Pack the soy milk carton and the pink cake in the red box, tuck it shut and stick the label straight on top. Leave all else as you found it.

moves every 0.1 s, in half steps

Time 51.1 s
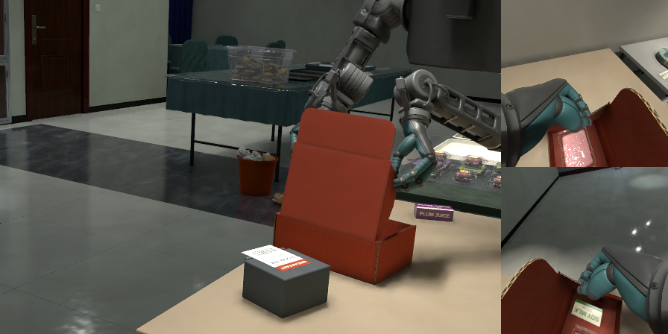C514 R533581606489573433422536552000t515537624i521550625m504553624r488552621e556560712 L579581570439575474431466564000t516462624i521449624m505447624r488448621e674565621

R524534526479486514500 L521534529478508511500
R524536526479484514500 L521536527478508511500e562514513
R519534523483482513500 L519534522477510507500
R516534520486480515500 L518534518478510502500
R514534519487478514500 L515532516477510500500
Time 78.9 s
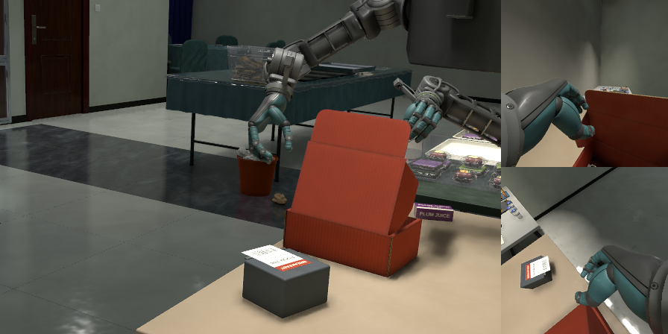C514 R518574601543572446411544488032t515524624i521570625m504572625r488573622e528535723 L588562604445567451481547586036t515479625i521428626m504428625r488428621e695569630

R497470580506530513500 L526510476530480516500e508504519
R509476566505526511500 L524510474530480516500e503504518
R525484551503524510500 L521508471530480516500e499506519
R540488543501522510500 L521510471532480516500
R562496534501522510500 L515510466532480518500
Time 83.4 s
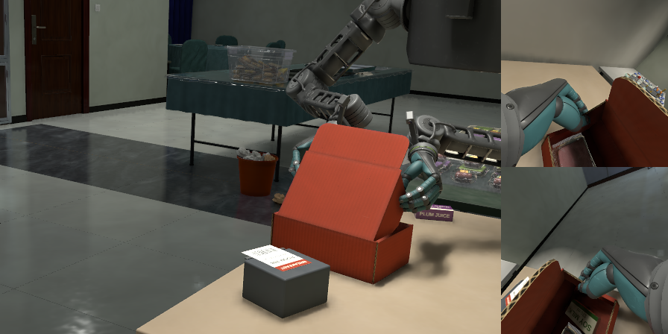C514 R537591614492560420409528530000t516541623i522555626m505557625r487556620e544554732 L584592578428553455440486579000t514458623i518446624m505444625r488444620e692570631

L501502498
hold
Lt504475488i501516493m500508496
Lt501491497i501505498m500503499
Lt500501500i500499500m500499500r500499500
Lt500503500i501497500m500497500r500496500
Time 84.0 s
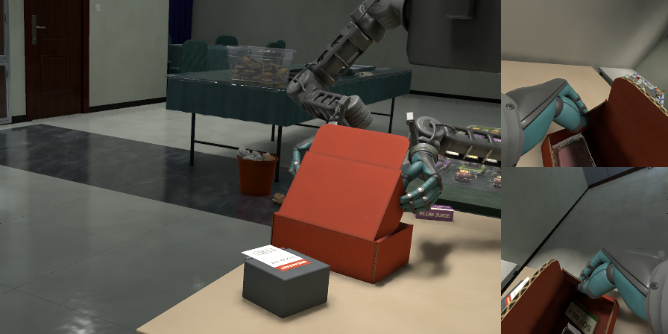C514 R537591614492560420409527530000t516541623i522555626m505557624r487556620e544554732 L584592577428553455440486579001t514461624i518445624m505444625r488444619e692570631

Lt500504500i499495500m500495500r500494500
Lt500516500i501483501m500486500r500486501
Lt501518500i502486501r500489502
Li502491501
Lt501505500i502498500r500497501
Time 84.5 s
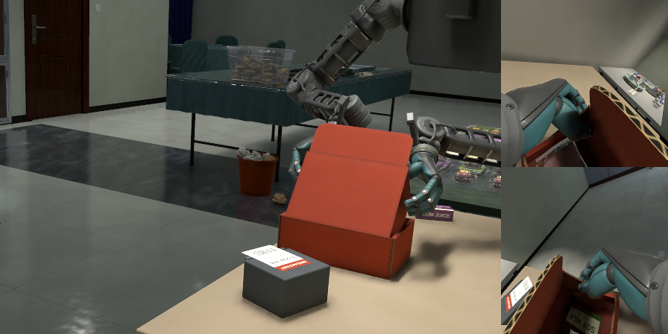C514 R537591615492560420408528529000t515541623i522553626m505557624r487557620e544554732 L584592577428553455440486579034t515479624i520430625m505430625r488430621e692570631

Lt500499500
Li501500500m499500500
hold
L503498503t500501500i500498500m500499500r500498500
L516492512m500499500
L530482524t500501501
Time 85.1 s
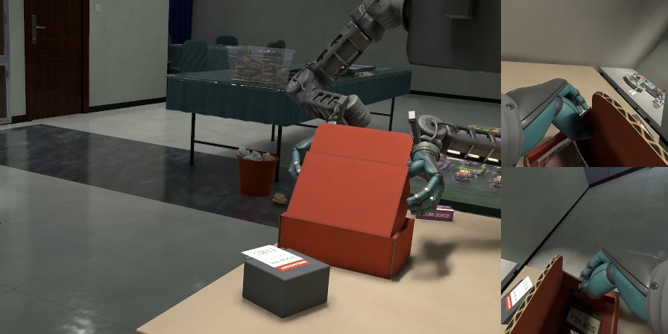C514 R537591614493560420408528529000t515541623i522553626m505557624r487557620e544554732 L585591578428553455440486579034t515478624i521429625m504429625r488428621e694570632

L541474532
L544466535
L539442532501504498500e536496502
L531418526505510494500e526494490
L522396517507512494500e508494483
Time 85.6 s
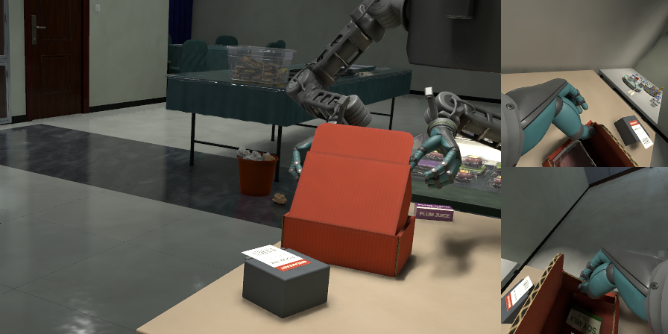C514 R537591614493560420408528529000t515541623i522553626m505556624r487558620e544553732 L595576587428556460443486581036t515479625i521428625m504428625r488427621e703569633

L515388514507514494500e489496478
L504388513506516492500e469498474
L495394510504516493500e450498473
L476402511500516492500e431496472
Rt506533481m499492496r501496499 L457412517496516493500e416492471
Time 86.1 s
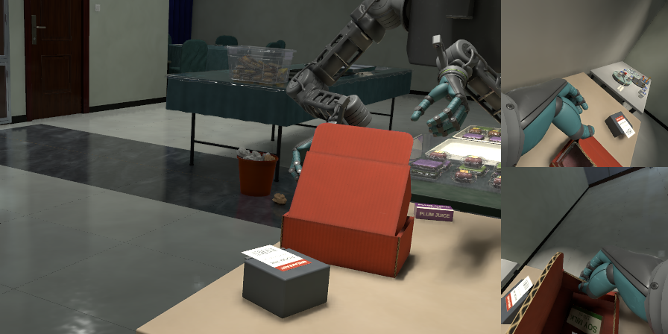C514 R537591614493560420408528529000t515541623i522553626m505556624r487558620e544553732 L594549591427562471454487588035t515478625i521428625m504428625r488427621e694569627

L434420524489518493500e403486468
L416430527485520492500e399478469
L404440528481520491500e400472473
L398452528479518492500e408468479
L398464528479518494500e418468484
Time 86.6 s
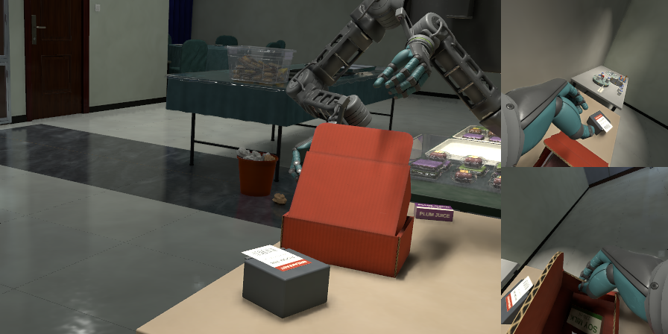C514 R537591614493560420408528529000t515541623i522553626m504557624r488558621e544553732 L573534597427564474467502595035t515478625i521428625m504428625r488427621e668563620

L402470527477518494500e430468487
L406478528473520493500e440468487
L412484528470520490500e452468485
L432494524467520489500e472474481
L454502520466520489500e491482478
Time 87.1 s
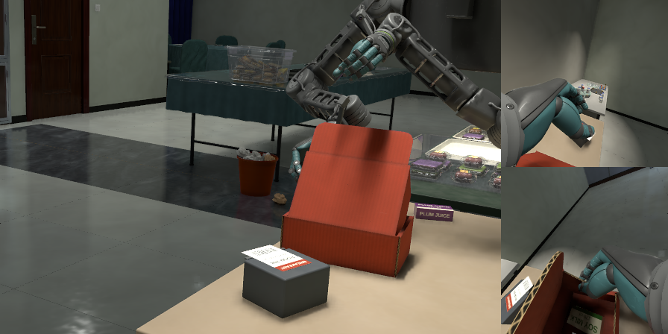C514 R537591614493560420408528529000t515541623i522553626m504556624r488558621e544553732 L549529604428563470487530594035t515478625i521428625m504428625r488427621e654554616

L479514514466518489500e512492471
L497520511466518489500
L517530508467518487500
Rt507533481r501495498 L533534505466516485500
L549540502464514485500
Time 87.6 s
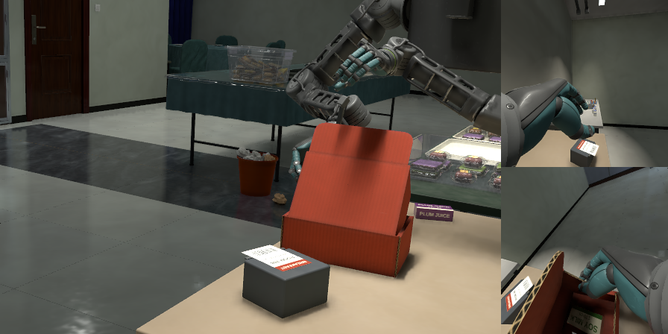C514 R537591614493560420408528529000t515541623i522553626m504556624r488557620e544553732 L552535606430560461506558581035t515478625i521428625m504428625r488427621e662554608

L556544500464514485500
L564548498466514483500e584494454
L563550496466514483500e584486454
L563552494466514483500e584484461
L559556495468514482500e578484469
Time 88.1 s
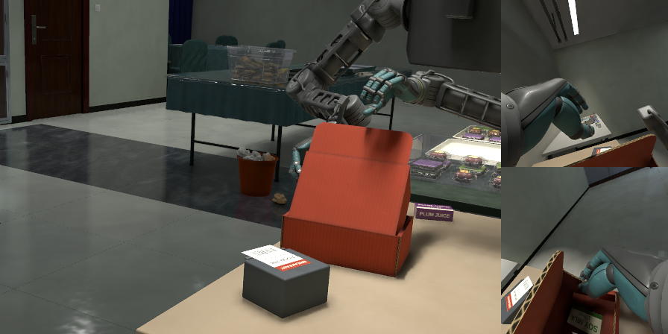C514 R537591614493560420408528529000t515541623i522553626m504556624r488557620e544553733 L568548605434557451525578557035t515478625i521428625m504428625r488427621e683552597

L548556494471510486500e564484475
L533550492478508488500
L515530494487504491500
hold
L500504500500500500500t499502500
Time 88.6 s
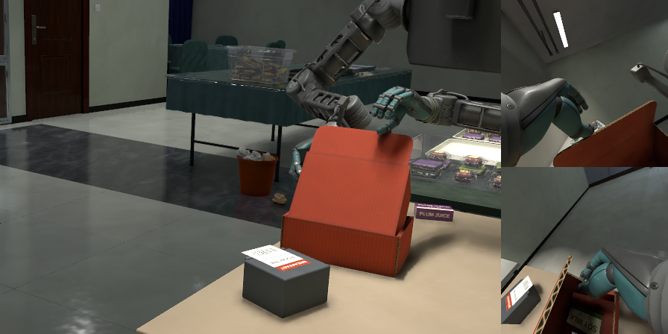C514 R537591615493560420408528529000t515541623i522553626m504556624r488557620e544554732 L574556603436555447534583545033t516476625i521428625m504428625r488427621e693549593

Lt499503500
hold
L498502499500500500500t499504500
L499500502t499505500
L504496513
L510492526i500501500r500501500
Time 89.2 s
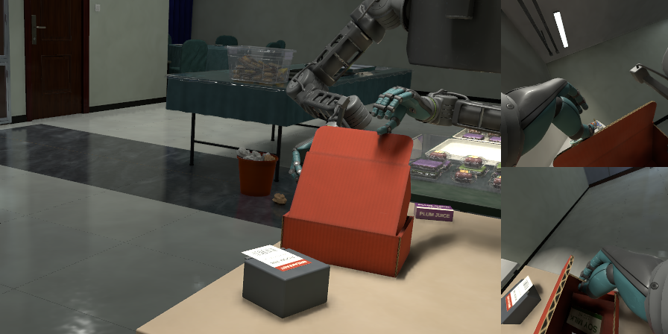C514 R537591614493560420408528529000t515541623i522553626m504556624r488557620e544554732 L574555604435555447534583545034t515477624i521428625m504428625r488427621e693550594

L506496534499498502500t499504500
L496506537497498503500t499503500
L485518536495498504500
L481526528493496506500
Rt507532482 L486520517
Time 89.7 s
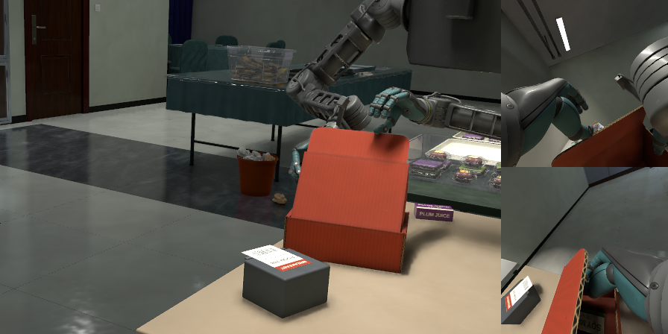C514 R537591615493560420408528529000t515542623i522554626m504556624r488557620e544554732 L573557613435551444530585542034t514477624i521429625m504428625r488428621e689554599

hold
Lt501504501
Lt502504501
hold
L499502498t502505501
L498486494t502505501e495492491
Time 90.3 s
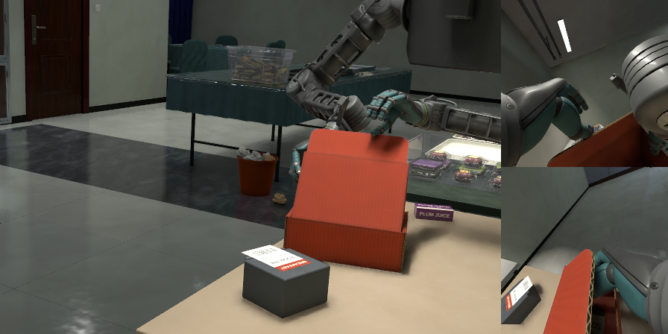C514 R537591614493560420409528529000t515542623i522554626m504556624r488557620e544554732 L572558614435550443530586542033t514477624i521429625m504428625r488428621e688555600

L497470490e494488487
L497460488e494488487
L498460494e495492491
L505466515t500501500e492500500
L511478536t499498499e489510512
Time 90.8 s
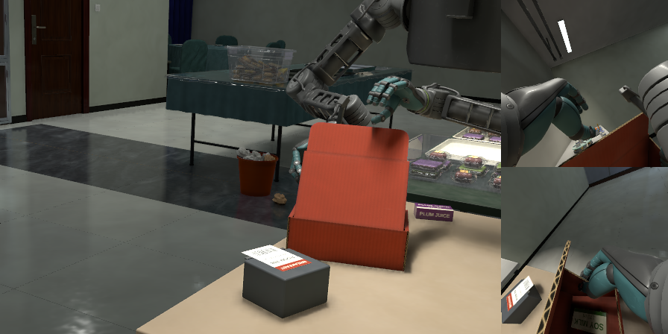C514 R537591614493560420408528529000t516542623i522553626m504556624r488557620e544553732 L572549613435550443530586542038t516481625i521429625m504428625r488428621e686553598

L513492552t499497499e487516520
L514502554
L512520547
L510538533t500499500
L505548517
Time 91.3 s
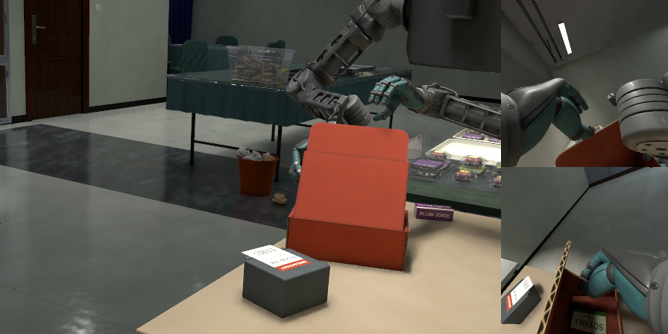C514 R537591614493560420408528529000t516542623i522553626m504556624r488557620e544553733 L575552625435550443529586542035t515478624i521429625m504428625r488428621e685557604

Rt506531483i497476487m501493497 L502548508
L501532502
hold
hold
hold
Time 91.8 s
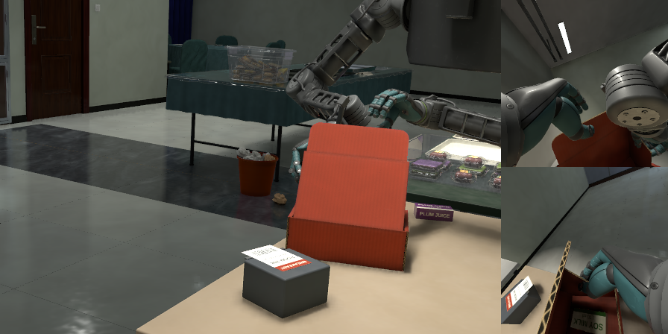C514 R537591615493560420408528529000t516542623i522553626m505556624r488557620e544553733 L576558626435550443529586542034t515478624i521429625m504428625r488428621e686559605

L490502486e493494490
L480506475e488490487
L476508468
L479510471
L484514473
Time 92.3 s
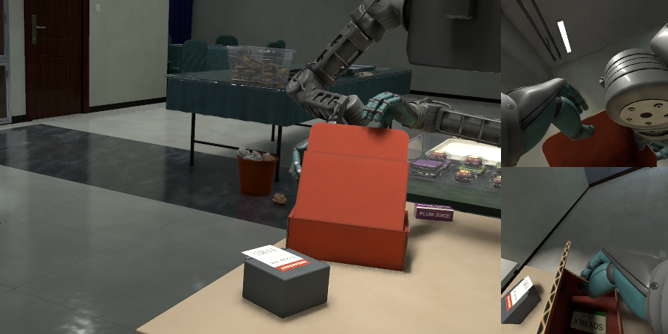C514 R537591614493560420408528529000t516542623i522553626m505556624r488557620e544553733 L571560620435550443529586542034t515478624i521429625m504428625r488428621e684557603

L487518477t500496500i500504500m500505500r500505500
L491520478
L494518481t500496500i500504500r500504500
L499512488t500497500i500501500m500501500
Lt501490498i500505499m500502499
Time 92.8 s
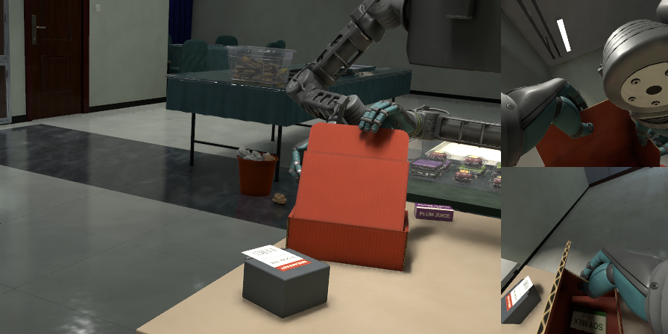C514 R537591614493560420408528529000t516542623i522553626m505556624r488557620e544553733 L569564615435550443529586542025t515473624i520433625m504433625r488433621e685556602

Lt500498500i500501500m500501500
Lt500492498i500505499m500503499r500506500
Lt499500501i501502501m500504501r500505500
Lt499499501i501503501r500505500
Li500502501m500504501r500505500
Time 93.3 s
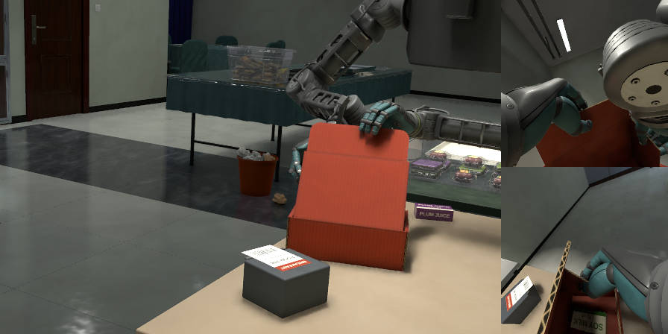C514 R537591614493560420408528529000t516542623i522553626m505556624r488557620e544553733 L569564615435550443529586542015t515467624i521438625m504437625r488438621e685556602

Lt500498501i500505500m500505500r500505500
Lt500496500i500506500m500506500r500505500
Lt500495500i500506500m500506500r500505500
Lt500495500i500501500m500506500r500505500
Lt500495500i500500499m500506499r500505500
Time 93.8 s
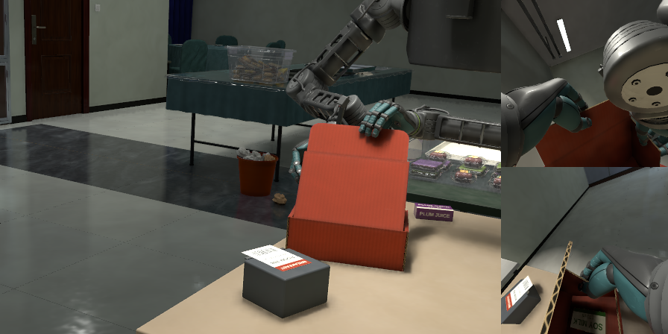C514 R537591615493560420408528529000t516542623i522553626m505556624r488557620e544553733 L569564615435550443529586542003t515463625i521442626m504446626r488446622e685556602

Lt500495500
Lt500496499i500504499m500501499r500504500
Lt502483493i499513496m500504498
Lt504470485i498521492m501509495
Lt505465480i498524489m501511494
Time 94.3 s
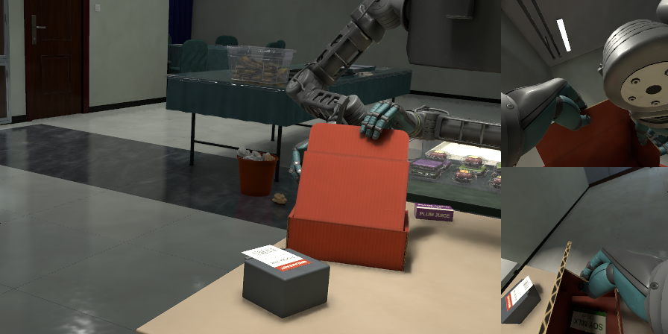C514 R537591615493560420408528529000t516542623i522553626m505556624r488557620e544553733 L569564615435550443529586542000t516458624i518444625m504449625r488451622e685556602

hold
Lt504467481i502523489m501512494r500501500
hold
hold
Lm498512493
hold
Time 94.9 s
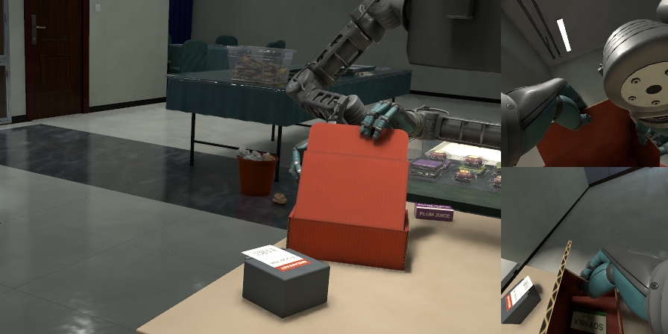C514 R537591615493560420408528529000t516542623i522553626m505556624r488557620e544553733 L569564615435550443529586542000t518458623i521444626m508449625r488452622e685556602

L501500502
hold
hold
hold
L500498492
L499498482t501467482m497513493
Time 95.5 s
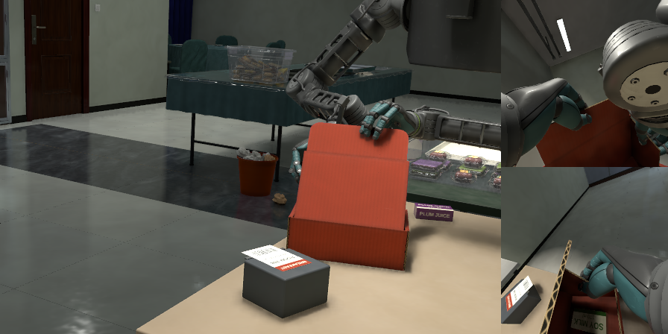C514 R537591615493560420408528529000t516542623i522553626m505556624r488557620e544553733 L569564615435550443529586542000t518458623i521444625m508449625r488452622e685556602

L497498476
L497500476
L497500476
L496502474m501511493r501506497e500490487
L495502474e499490488
